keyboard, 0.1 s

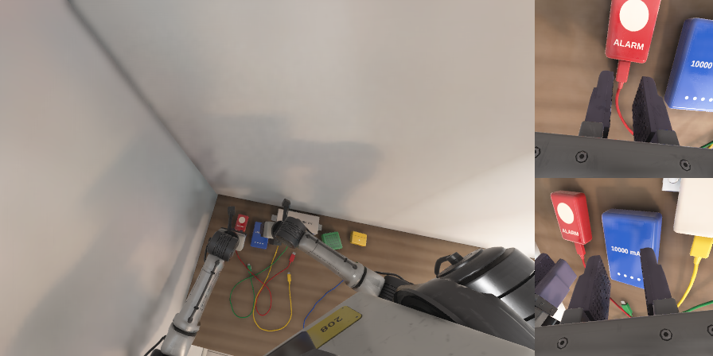R 0 815 107, -42 89 17, 90 43 -4, 31. L -121 832 90, 7 95 29, 97 0 -24, 22. Base. Head -29 69. Camera 896, 0 93 36, 100 0 0

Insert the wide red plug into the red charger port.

R> d11 s10 e3 l3
